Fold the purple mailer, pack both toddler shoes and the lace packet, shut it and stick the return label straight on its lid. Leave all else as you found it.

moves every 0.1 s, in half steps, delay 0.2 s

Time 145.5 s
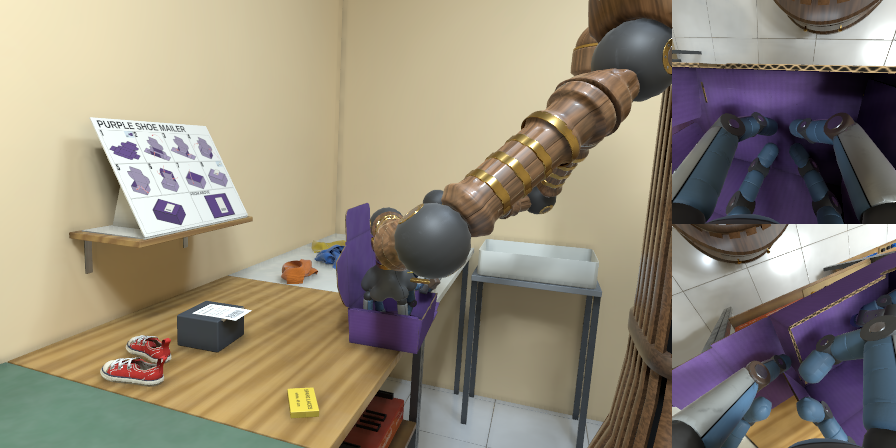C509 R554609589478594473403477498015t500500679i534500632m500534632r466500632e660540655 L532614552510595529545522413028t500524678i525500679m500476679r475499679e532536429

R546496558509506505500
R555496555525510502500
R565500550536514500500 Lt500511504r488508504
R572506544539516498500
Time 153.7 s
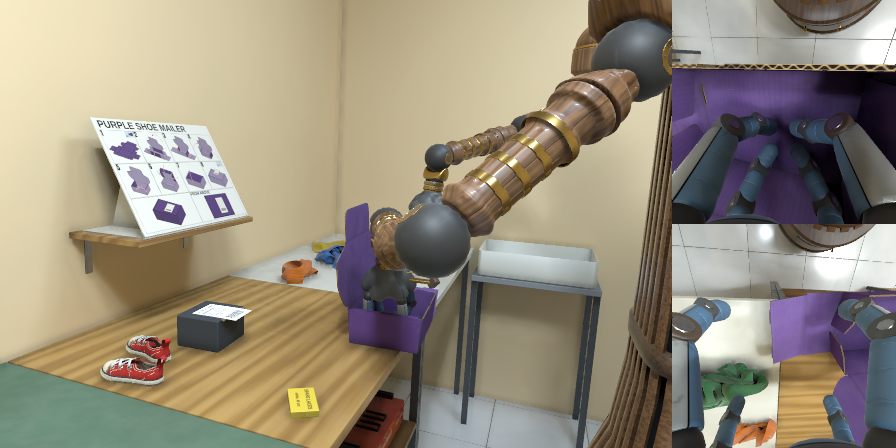C509 R561581618490599495411489457172t500404679i595500679m500596679r404500679e647486680 L532614552510595529545522413028t500524678i525500679m500476679r475500679e532536429

R483524469506500489500t500506500i488500500m500489500r512500500e429512484
R485524476504500493500t500507500i488500500m500488500r512500500
R489520483t500508500i490500500m500488500r511500500
R493518489t500509500i495500500m500495500r505500500
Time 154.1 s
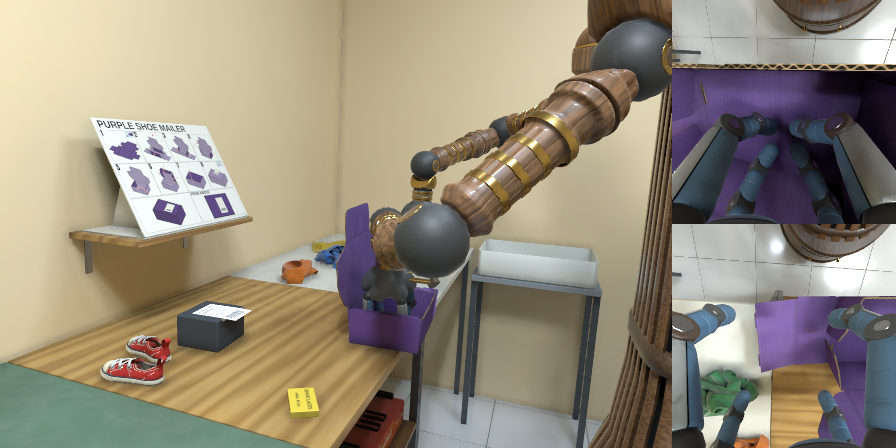C509 R557586612499600499410498456155t500410679i582500679m500584679r417500679e635488677 L532614552510595529545522413028t500524678i525500679m500476679r475500679e532536429

R496516492t500509500i497500500m500495500r504500500
R496518492t500510500
R494518494500500500500t500501500i493500500m500493500r507500500
R494518494t500511499i478500497m500478497r522500497
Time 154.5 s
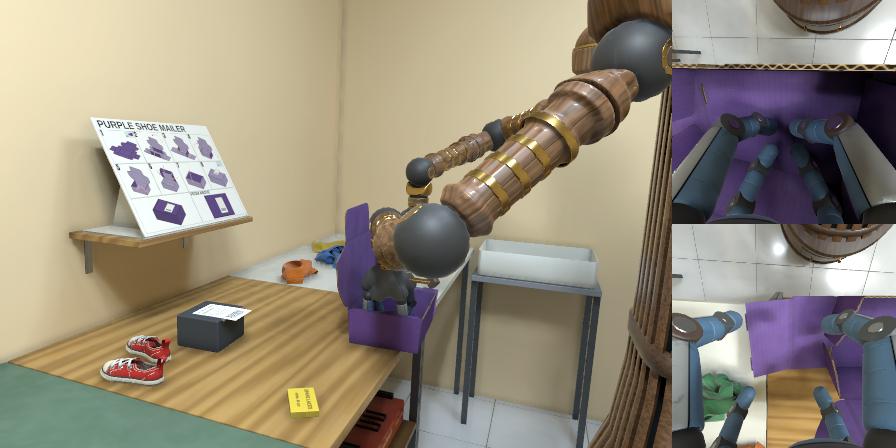C509 R555591610500600500410500456134t500421679i574500679m500575679r426500679e630491676 L532614552510595529545522413028t500524678i525500679m500476679r475500679e532536429

R496518492t500501500i499500500m500499500r501500500 Lt500511504
R496518492t500502500i506500500m500505500r494500500 Lr493508503
R496518494m500512501
R496518492
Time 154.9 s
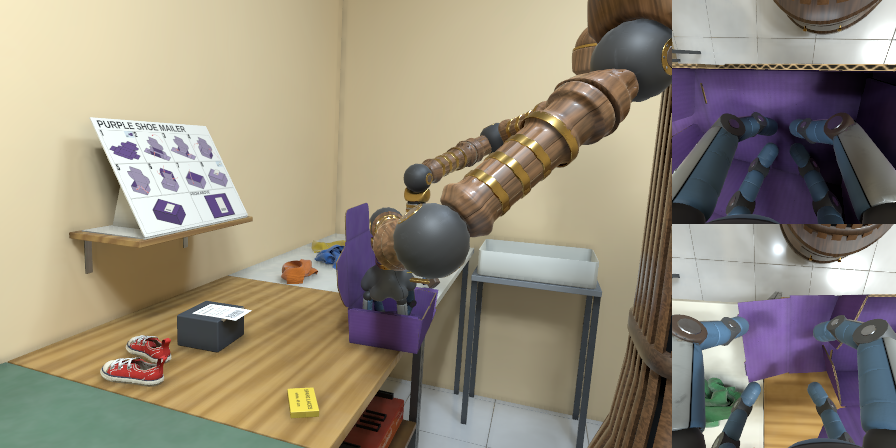C509 R554595609500600500410500456111t500430679i560500678m500560678r440500678e628494674 L532614552510595529545522413028t500524678i525500679m500476679r475500679e532536429

R496518492
R496518494 Lr493507503
R497516497
R498516495
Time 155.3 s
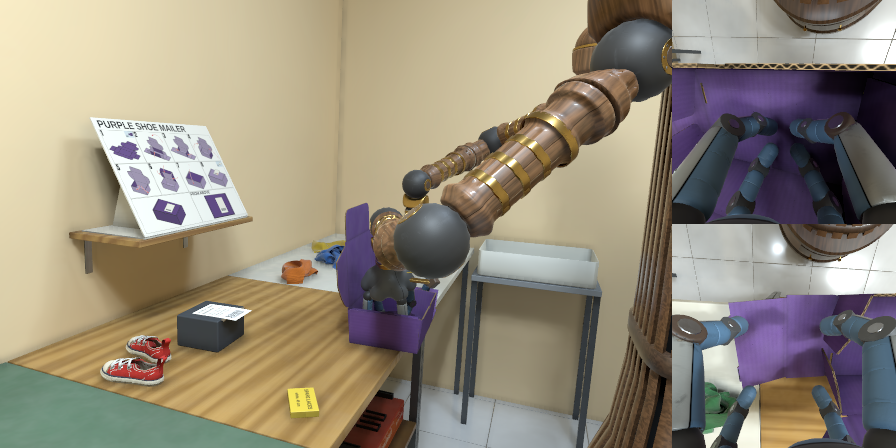C509 R553600607500600500410500456125t500428679i572500678m500572679r428500679e627498673 L532614552510595529545522413029t500524678i525500679m500476679r475500679e532536429

R499516496
R501514498
R501514498
R499516496e491506495
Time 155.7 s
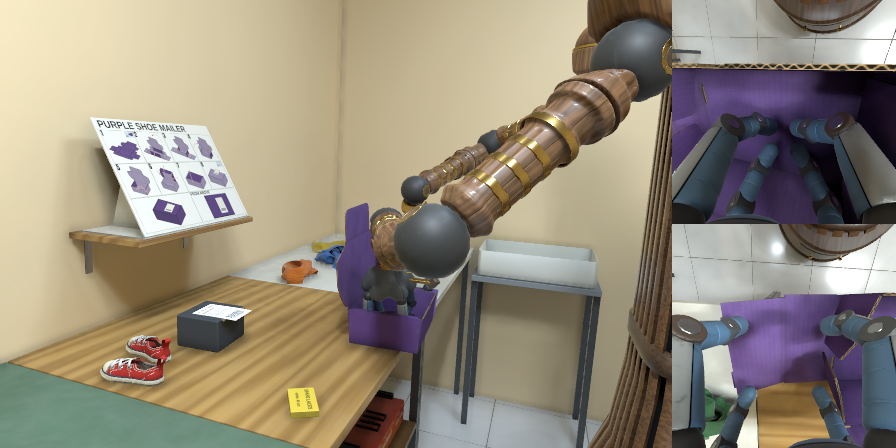C509 R552604607500600500410500456125t500428679i572500678m500572679r428500679e626500672 L532614552510595529545522413029t500524678i525500679m500476679r475500679e532536429

R496514482e482506492
R491510470
R489510469
R491512471 Lt500510505
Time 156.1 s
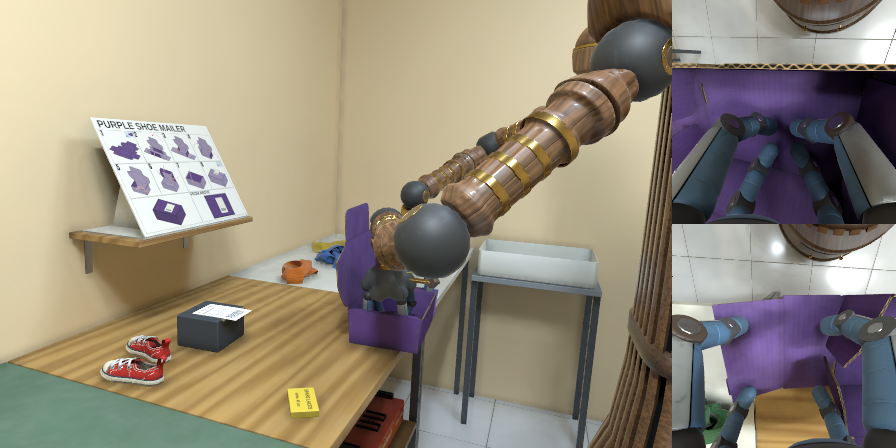C509 R551608605500600500410500456125t500428679i572500678m500572679r428500679e623502670 L532614552510595529545522413029t500524678i525500679m500476679r475500679e532536429

R491512471
R491510470
R489508464i501500501
R488508462m500501500
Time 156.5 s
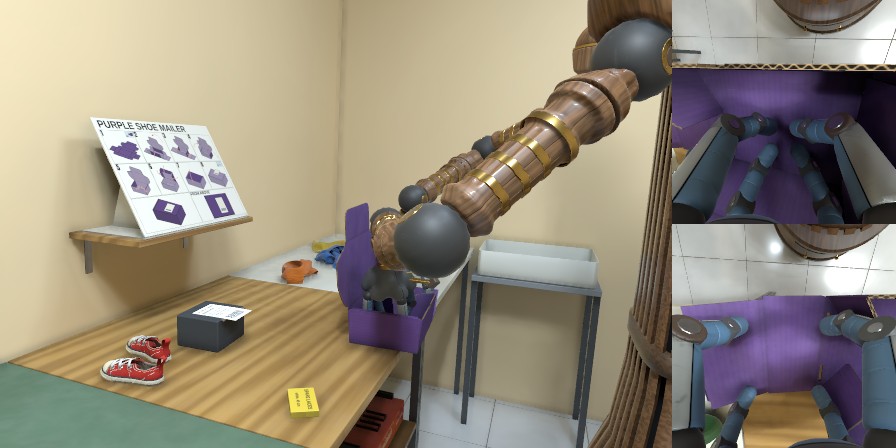C509 R549610600500600500410500456124t500428679i572500679m500572679r428500679e620505668 L532614552510595529545522413029t500524678i525500679m500476679r475500679e532536429

R490504463m500502500
R491502465t500498500i503500500m500504500r497500500
R491500471i504500500m500505500e474504485
R493500477t500497500i505500499m500506500r497500500
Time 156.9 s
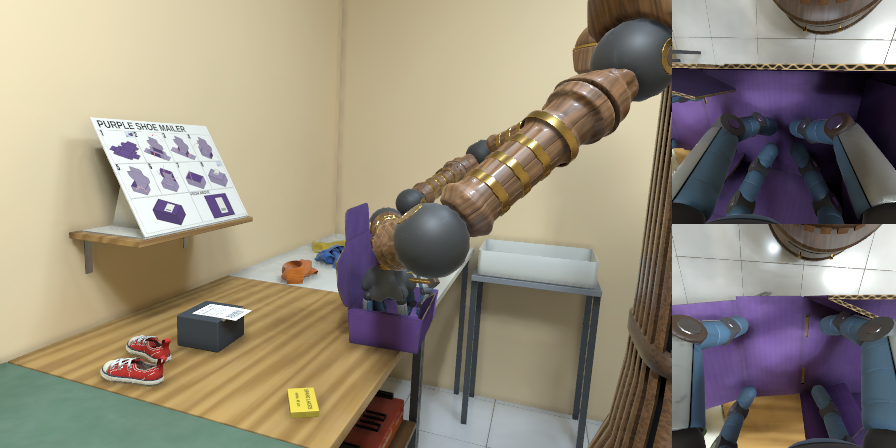C509 R547612592500600500410500456124t500428679i572500679m500571679r428500679e615508664 L532614552510595529545522413028t500523678i525500679m500476679r475500679e532536429

R496500486t500497500i506500499m500506500r497500500
R499500491t500498500i506500499
Rm500504500
Ri503500500 Lt500511504
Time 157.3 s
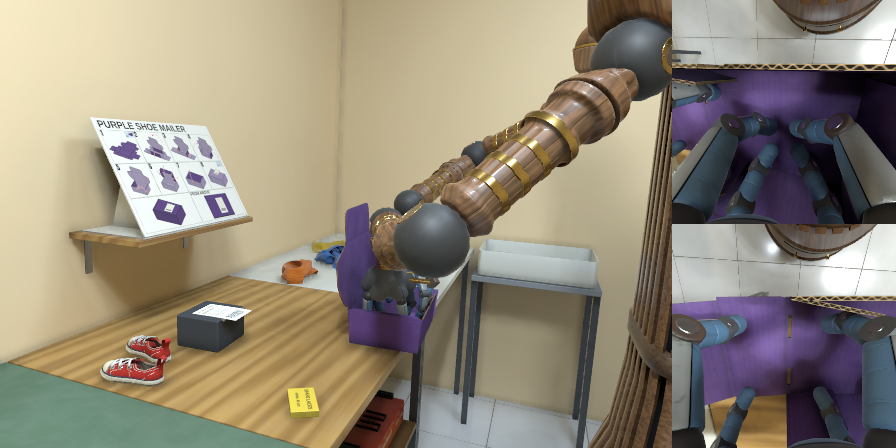C509 R545612587500600500410500456132t500425679i575500679m500576679r425500679e611509661 L532614552510595529545522413028t500523678i525500679m500476679r475500679e532536429

hold
Ri501500500m500501500
Lt500511505
Ri499500500m501500500 Lr493507504
Rm500499500
hold
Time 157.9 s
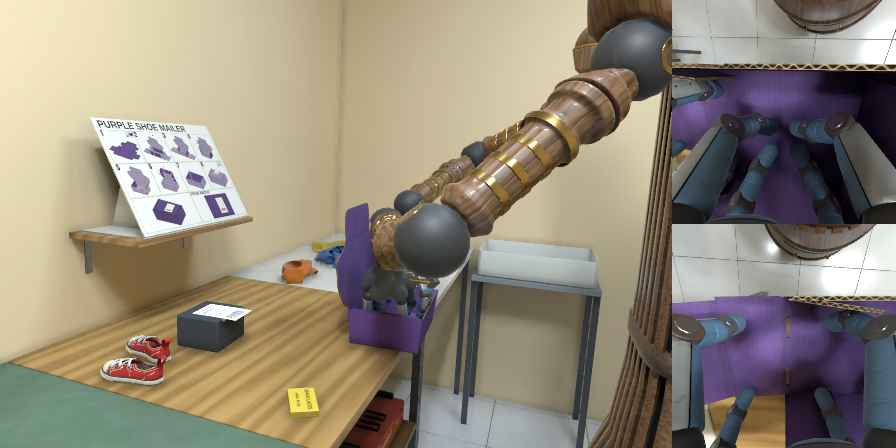C509 R545612587500600500410500456135t500424679i579500679m500579679r424500679e611510661 L532614552510595529545522413029t500524678i525500679m500476679r475500679e532536429

hold
Ri499499501m500499500
hold
Ri499499500m499499499
R501498503t500503500i497500500m499497500r504500501
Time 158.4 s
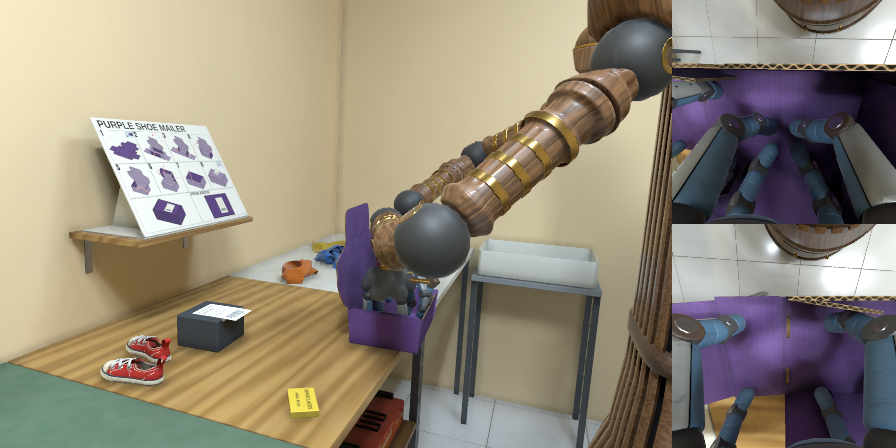C509 R545612587500600500410500456134t500424679i577500679m501577679r424500679e611509661 L532614552510595529545522413029t500524678i525500679m500476679r475500679e532536429

R506496519t500504500i496500500m499496500
R515494537i495500500m500495500r506500500
R520488551t500511499i484500498m500483499r516500498
R522478560t500518498i474500496m500474496r526500496e542472531
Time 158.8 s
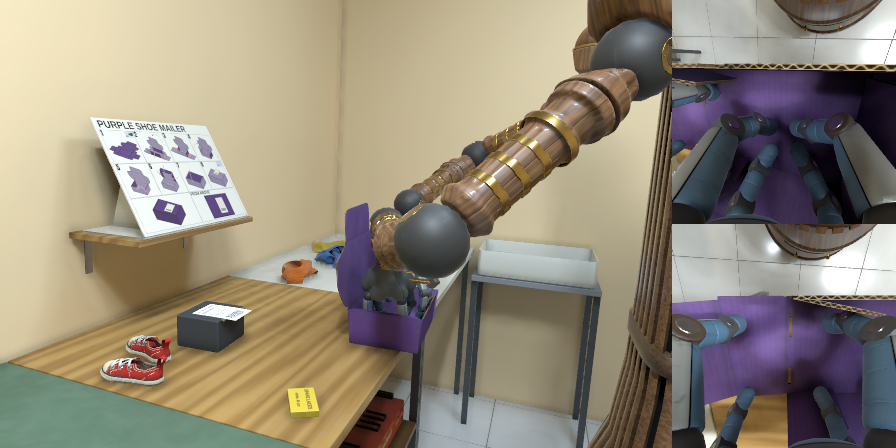C509 R546612589500600500410500456129t500426679i575500679m500574679r426500679e612509662 L532614552510595529545522413029t500524678i525500679m500476679r475500679e532536429

R523466563t500498500i503500500m499503500r497500500e543460534
R522454558r488500501e543454534
R518436546e535450529 Lr493506503
R519426532500502500500t500496500e534454524
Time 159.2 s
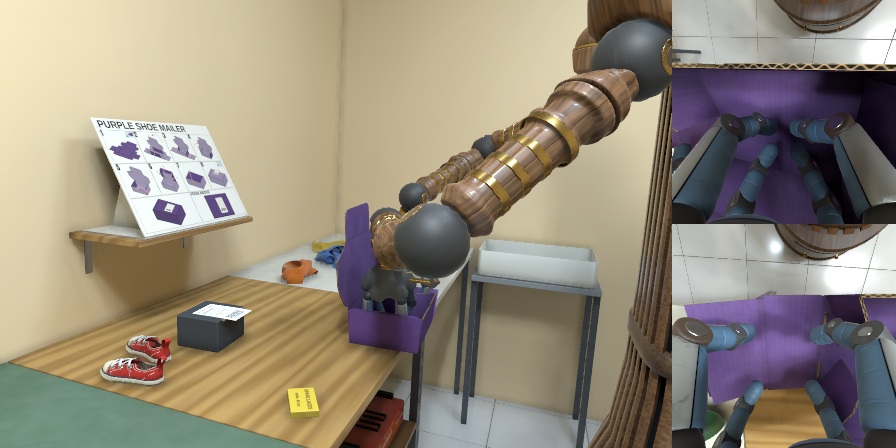C509 R550607602500600500410500456097t500439678i556500677m500556677r445500677e622503669 L532614552510595529545522413029t500524678i525500679m500476679r476500679e532536428

R534440524498512506500e557468524
R552462522497524509500
R564474524495530513500 Lr492506503
R568478523495530513500
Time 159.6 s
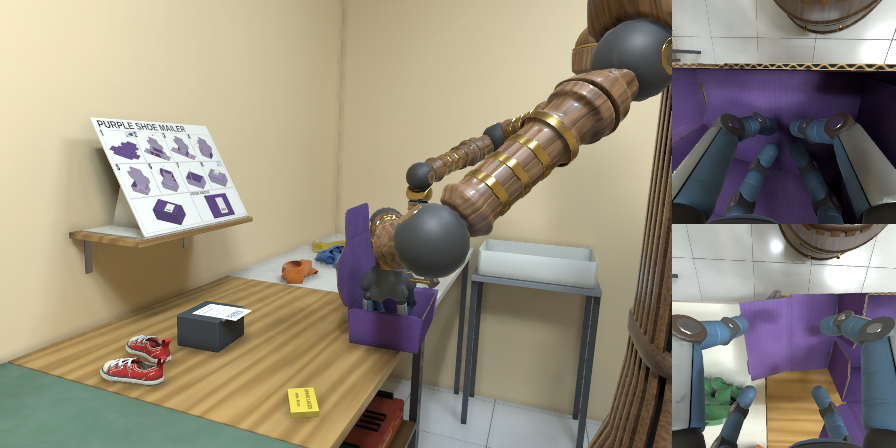C509 R557592611496600499408496462125t500428679i572500679m500572679r428500679e639492677 L532614552510595529545522413029t500524678i525500679m500476679r475500679e532536429

R568480523495530513500
R561484521497528514500
R535490510497516508500
hold
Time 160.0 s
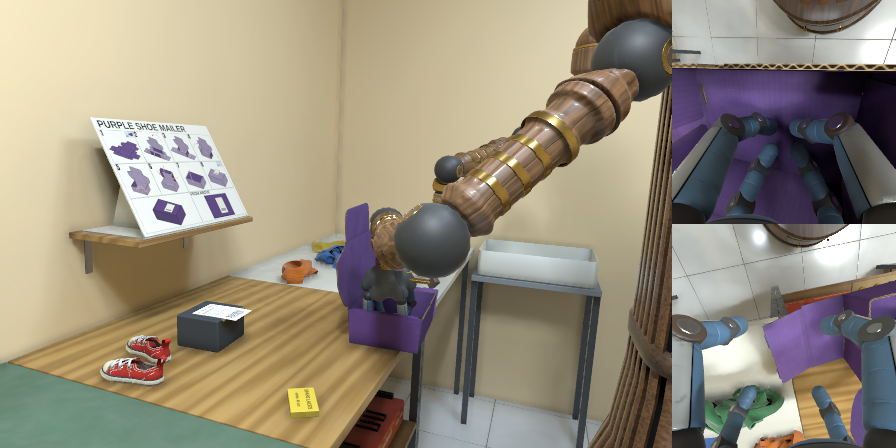C509 R572587617485599498402485485125t500428679i572500679m500572679r428500679e667494679 L532614552510595529545522413029t500524678i525500679m500476679r475500679e532536429

R499500497501500498500
R499500497
hold
Rt500501501r500500501
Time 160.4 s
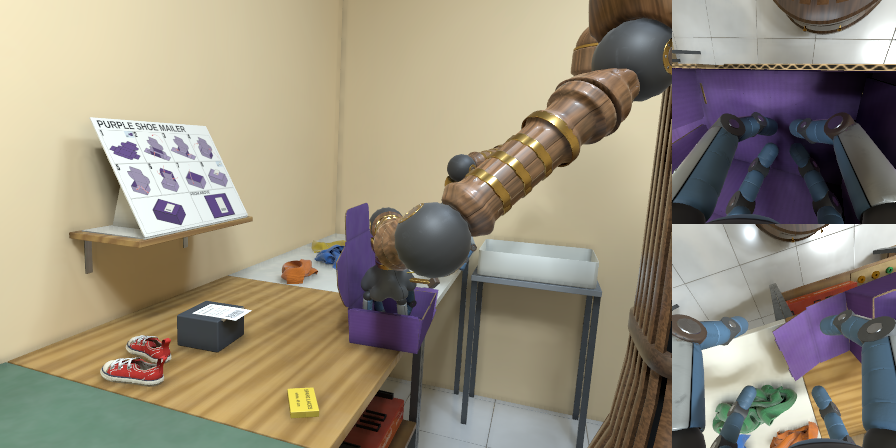C509 R574586618483598498402483489125t500428679i572500679m500572679r428500679e669494678 L532614552510595529545521413028t500524678i525500679m500476679r475500679e532536429

Rt500522503i494500503m500496504r503500504
Rt500546505i480502509m500480509r520502509
Rt500570496i471504510m500471510r529503510 Lt500512504
Rt500579478i465505507m500464507r537503507
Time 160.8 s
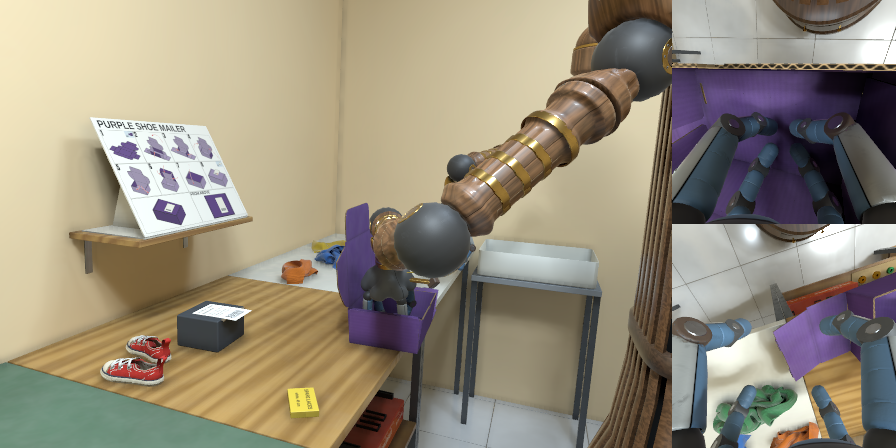C509 R574586618483598498402483489113t500439681i570500681m500571681r429500681e669494678 L532614552510595529545521413028t500524678i525500679m500476679r475500679e532536429

Rt500558475r527502502
Rt500532481 Lt500511505
Rt500509494i492500499
Rt500497503i494499495m500486493r506499495
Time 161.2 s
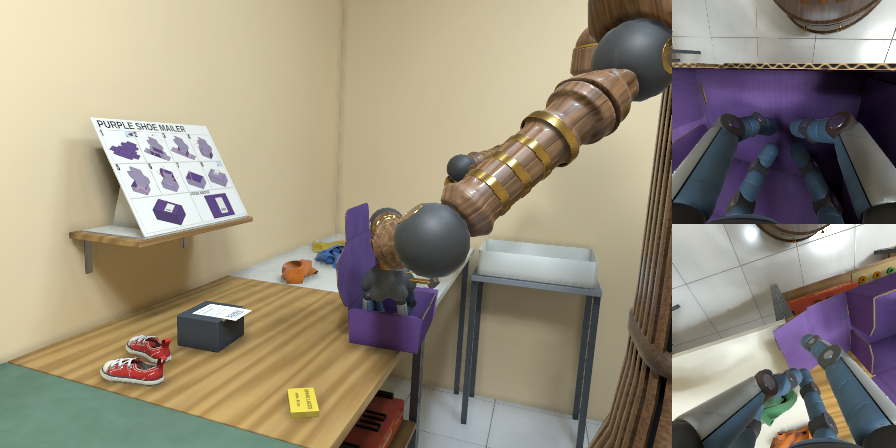C509 R574586618483599498402483489000t500523663i537505690m500537690r463503690e669494678 L532614552510595529545522413029t500524678i525500679m500476679r475500678e532536429

Rt500489508i493497480m500491480r507498480
Rt500481513i499495457m500496458r506497458 Lr492506504
Rt500477515i506496450m500503449r494497450
Rt500481512i512497463m500502460r490498466
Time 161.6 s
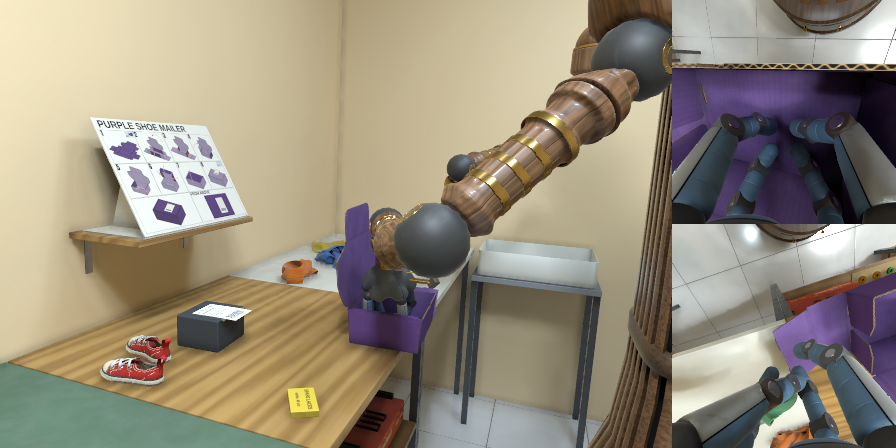C509 R574586618483599498402483489000t500524663i524504678m500529681r477502678e669494679 L532614552510595529545522413029t500524678i525500679m500476679r475500678e532536429

Rt500490506i508499486m501500476r490499486
Rt500495502i506500497m500505494r494500497
Ri502500498m500504496r496500496
R503506497501504503500t500498501 Lr492505504
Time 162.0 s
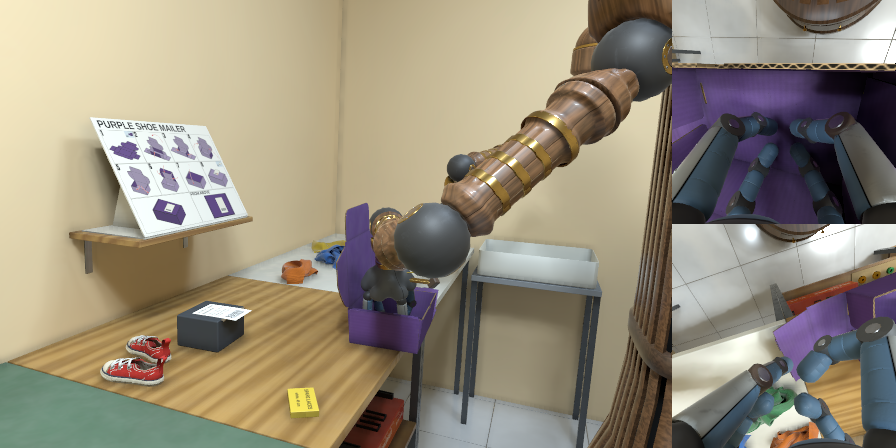C509 R574586618483599498402483489009t500502678i533500635m500531633r468500636e669494678 L532614552510595529545522413029t500524678i525500679m500476679r475500679e532536429

R515532493502516507500m500502499
R527556488501528511500
R534566486502532513500
R532566486502532513500 Lt500510505
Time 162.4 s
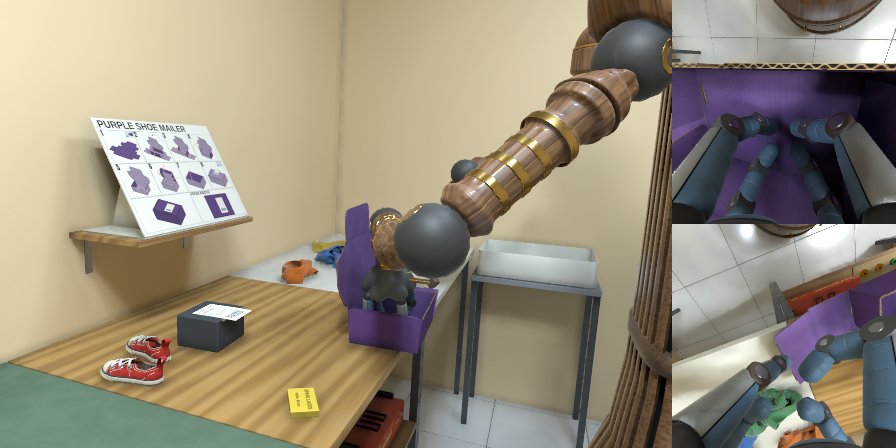C509 R577593617478598500402478501015t500500679i534500632m500534632r466500632e676503675 L532614552510595529545522413029t500524678i525500679m500476679r475500679e532536429

R524564485502532513500e556574454
R514562490501530509500
R494556500501522504500 Lt500511505
R472544507501516503500
